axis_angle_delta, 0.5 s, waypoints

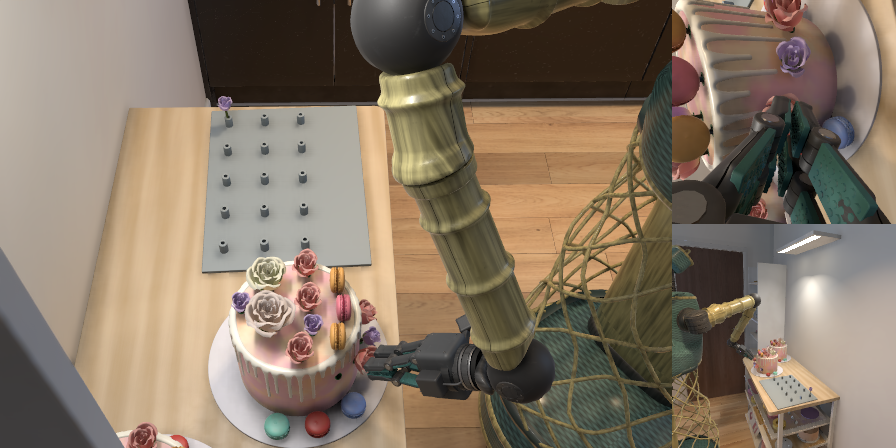R 652 -106 122, 41 -70 -58, -6 62 -78, 4. Camera 1009 277 1169, -34 -49 -80, -82 58 0

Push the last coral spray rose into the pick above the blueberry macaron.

position: -0.3 0.5 0.5; rotation: -0.72 -0.47 0.50 0.1; gripper: 0.7
